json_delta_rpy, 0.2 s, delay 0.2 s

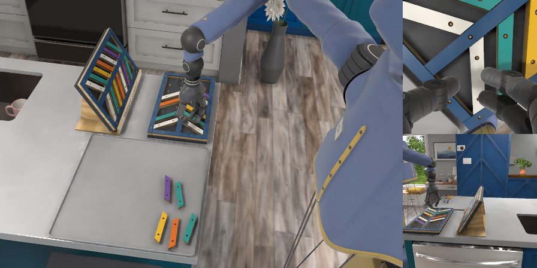R 604 -457 997, -1 -1 -100, -66 -75 1, 23, tips 0 -24 176, 15 22 178, -15 22 178. Base. Camera 483 885 2149, 4 -74 -67, -99 -11 6

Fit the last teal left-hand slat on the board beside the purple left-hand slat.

{"arm": {"position": {"x": -0.9, "y": 49.2, "z": 0.5}, "rotation": {"roll": 0.2, "pitch": -0.2, "yaw": -5.0}, "grip": 0.16}}
